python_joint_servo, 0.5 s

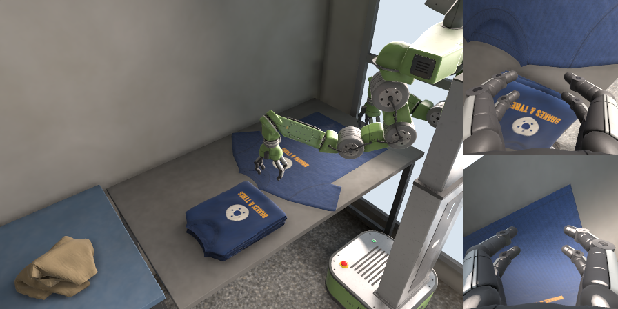R joints -7 -53 78 80 131 133 -18, 351 -163 101, 0 0 -100, -91 41 0, 72, tips 18 -44 147, 18 44 147, -18 44 147, -18 -44 147. L joints 41 -23 76 56 53 -139 36, 378 455 129, 0 1 -100, -91 -41 0, 72, tips 18 44 147, 18 -44 146, -18 -44 146, -18 44 146. Torso joints 758. Base. Camera -497 1207 1106, 67 -43 -60, -58 -81 -6
right.servo_j([-0.124, -0.931, 1.368, 1.403, 2.283, 2.329, -0.316])
right.gripper.move(0.072)
right.move_thumb(0.018, -0.044, 0.147)
right.move_index(0.018, 0.044, 0.147)
right.move_middle(-0.018, 0.044, 0.147)
right.move_ring(-0.018, -0.044, 0.147)
left.servo_j([0.710, -0.399, 1.325, 0.969, 0.922, -2.425, 0.636])
left.gripper.move(0.072)
left.move_thumb(0.018, 0.044, 0.147)
left.move_index(0.018, -0.044, 0.146)
left.move_middle(-0.018, -0.044, 0.146)
left.move_ring(-0.018, 0.044, 0.146)
torso.move(0.758)
base.move(0.000, 0.000, 0.000)

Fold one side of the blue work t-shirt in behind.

right.servo_j([-0.057, -0.888, 1.305, 1.345, 2.373, 2.188, -0.556])
left.servo_j([0.665, -0.472, 1.177, 1.120, 0.837, -2.296, 0.325])
left.gripper.move(0.073)
left.move_thumb(0.018, 0.045, 0.147)
left.move_index(0.018, -0.045, 0.147)
left.move_middle(-0.018, -0.045, 0.147)
left.move_ring(-0.018, 0.045, 0.147)
